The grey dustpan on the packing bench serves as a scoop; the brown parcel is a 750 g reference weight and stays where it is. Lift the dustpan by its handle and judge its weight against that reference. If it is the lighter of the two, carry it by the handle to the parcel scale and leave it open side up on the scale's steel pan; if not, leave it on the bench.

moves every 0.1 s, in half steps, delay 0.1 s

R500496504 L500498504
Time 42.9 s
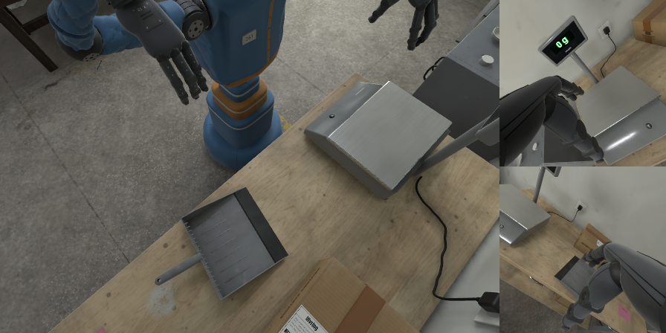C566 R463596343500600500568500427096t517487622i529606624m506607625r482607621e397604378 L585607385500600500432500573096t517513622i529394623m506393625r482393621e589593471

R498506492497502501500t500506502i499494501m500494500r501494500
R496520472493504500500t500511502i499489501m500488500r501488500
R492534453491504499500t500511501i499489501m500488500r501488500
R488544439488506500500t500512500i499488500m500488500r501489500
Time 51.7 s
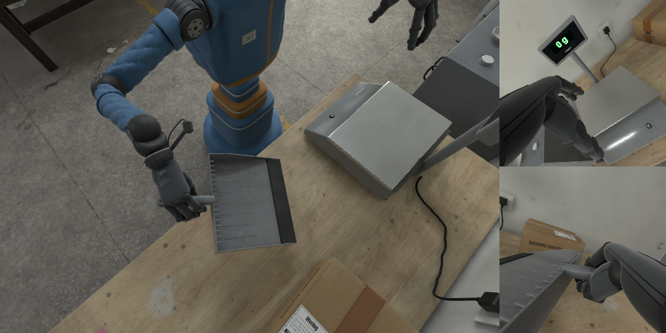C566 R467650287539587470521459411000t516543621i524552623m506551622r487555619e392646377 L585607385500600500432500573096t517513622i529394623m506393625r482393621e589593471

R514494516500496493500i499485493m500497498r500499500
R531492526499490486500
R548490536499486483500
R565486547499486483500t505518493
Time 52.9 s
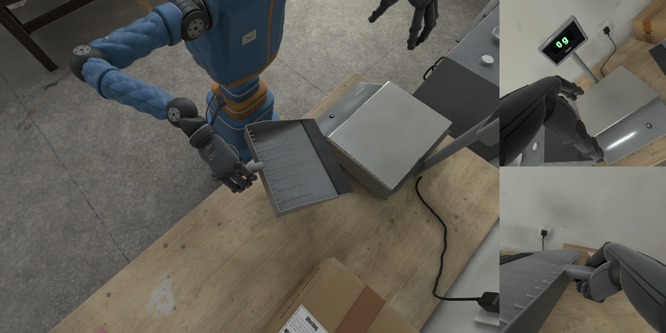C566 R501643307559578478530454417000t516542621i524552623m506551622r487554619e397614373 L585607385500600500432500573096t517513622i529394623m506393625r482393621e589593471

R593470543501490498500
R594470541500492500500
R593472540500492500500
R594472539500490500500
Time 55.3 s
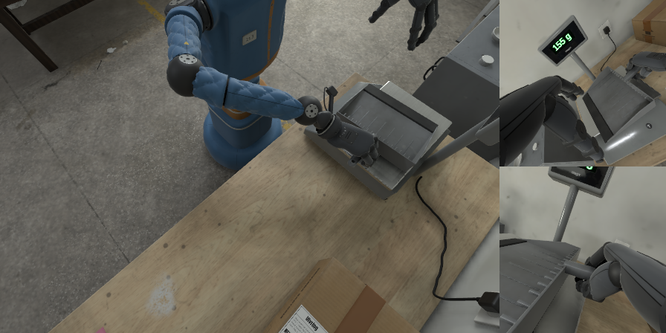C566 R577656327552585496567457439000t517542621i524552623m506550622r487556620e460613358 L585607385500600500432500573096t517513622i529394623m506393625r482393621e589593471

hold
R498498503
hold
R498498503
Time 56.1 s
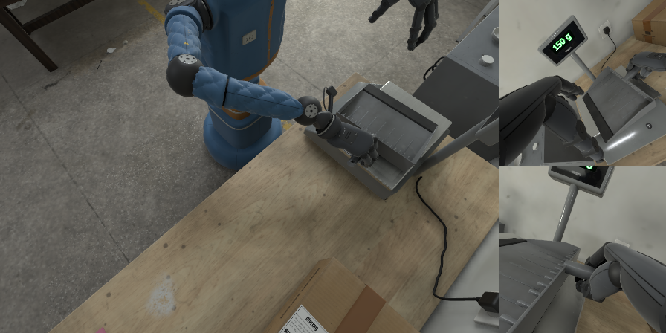C566 R577656327552585496567457439000t517542621i524552623m506550622r487555620e460613358 L585607385500600500432500573096t517513622i529394623m506393625r482393621e589593471

Rt500499500i500501500m500501500r500501500
Rr500502500
Rt500498500i500502500m500502500r500503500
Rt500498500i500502500m500503500r500503500
Rt500497500i500504500m500504500r500504500
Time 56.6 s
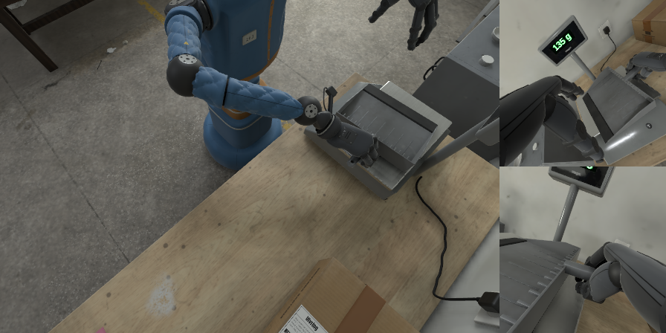C566 R577656327552585496567457440000t516539622i524554623m506553622r486558620e460613358 L585607385500600500432500573096t517513622i529394623m506393625r482393621e589593471

Rt501488501i501512501m500512502r499510501
Rt501479501i501514501m500513502r499513501
Rt501471500i502521500m500516501r498517501
Rt500482500i502516500m500514501r499511501
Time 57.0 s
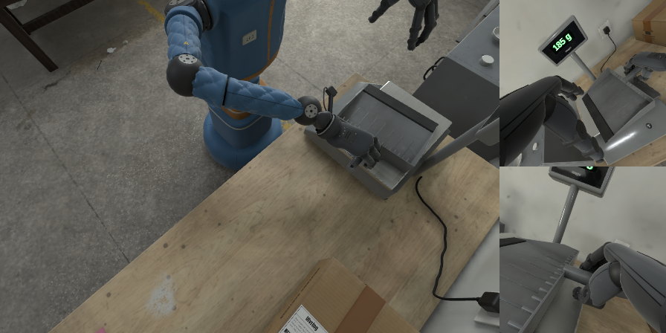C566 R577656327552585496567456440031t517520623i526569624m506566624r485571621e460613358 L585607385500600500432500573096t517513622i529394623m506393625r482393621e589593471

Rt500494500i501510500m500512500r499507500
Rt500502501i500503501m500508501
R495486509t500504501
R489468514i500499500
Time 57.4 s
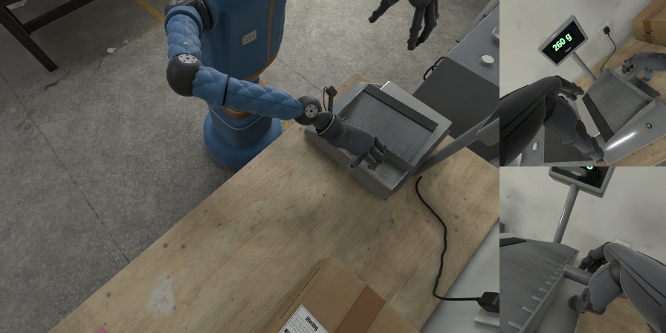C566 R577655328552585496567457440048t517514624i526579625m506578625r485578621e459612358 L585607385500600500432500573096t517513622i529394623m506393625r482393621e589593471

R484450518
R481440523
R470432526
R459428529
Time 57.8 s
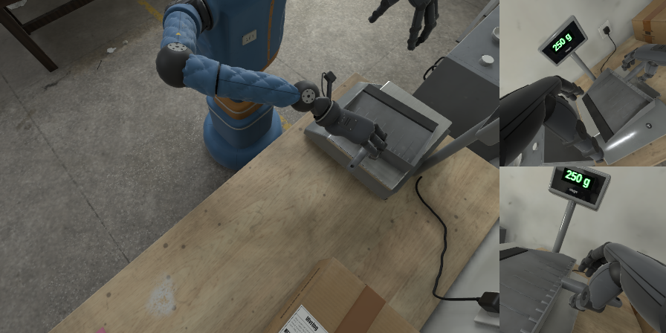C566 R572643332552585496567456440047t517515624i526578624m506579625r485578621e454604360 L585607385500600500432500573096t517513622i529394623m506393625r482393621e589593471

R448432527
R439440526e444478508
R441450523e444486508
R448456520e455490508
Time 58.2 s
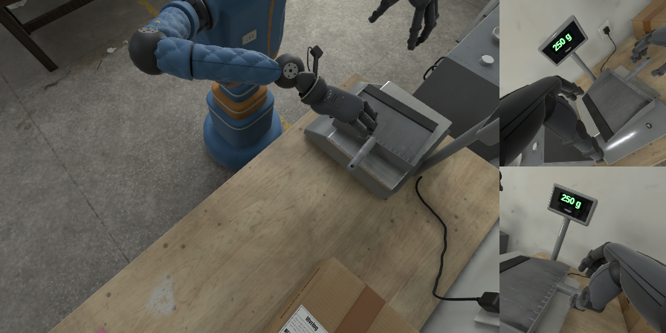C566 R560630337552585496566456440047t517515624i526578624m506579625r485578621e441598362 L585607385500600500432500573096t517513622i529394623m506393625r482393621e589593471

R459466517
R468472513
R480482509
hold
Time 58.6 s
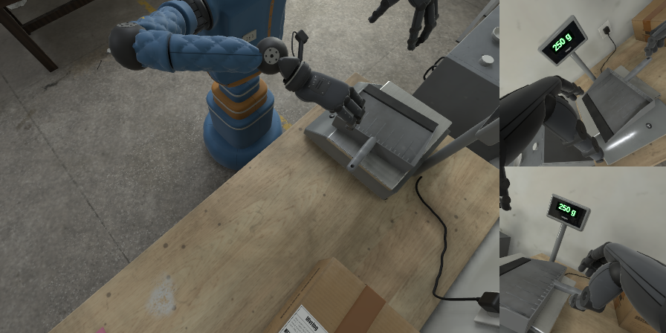C566 R553624339552585496567456440047t517515624i526578624m506579625r485578621e433597364 L585607385500600500432500573096t517513622i529394623m506393625r482393621e589593471

hold
hold
hold
hold
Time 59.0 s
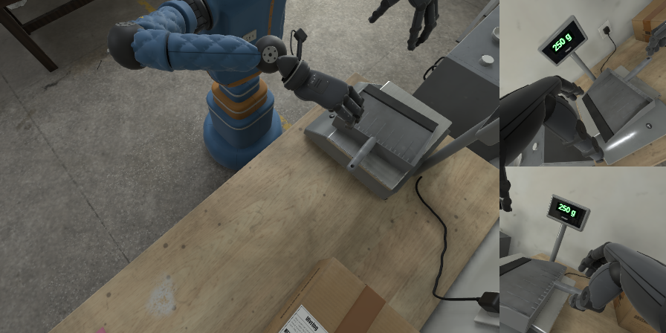C566 R553624339552585496567457440047t517515624i526578624m506579625r485578621e433597364 L585607385500600500432500573096t517513622i529394623m506393625r482393621e589593471

hold
hold
hold
hold
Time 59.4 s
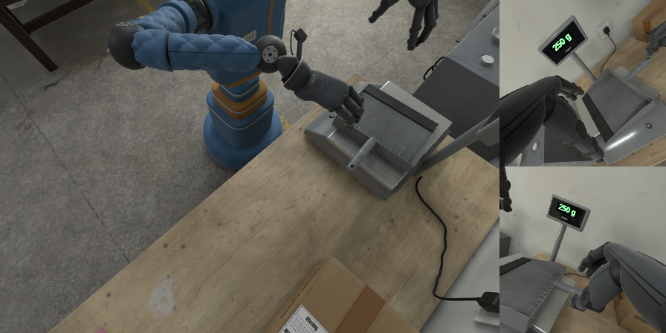C566 R553624339552585496567457440047t517515624i526578624m506579625r485578621e433597364 L585607385500600500432500573096t517513622i529394623m506393625r482393621e589593471

hold
hold
hold
hold
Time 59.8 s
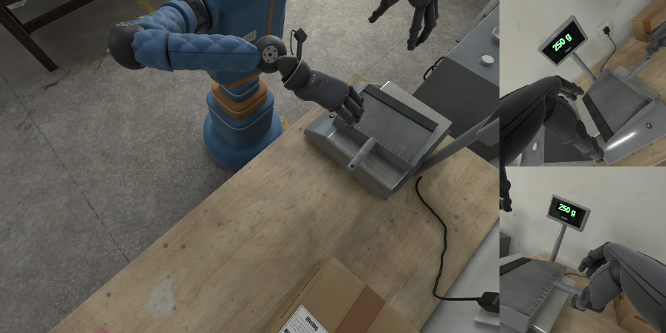C566 R553624339552585496567457440047t517515624i526578624m506579625r485578621e433597364 L585607385500600500432500573096t517513622i529394623m506393625r482393621e589593471

done
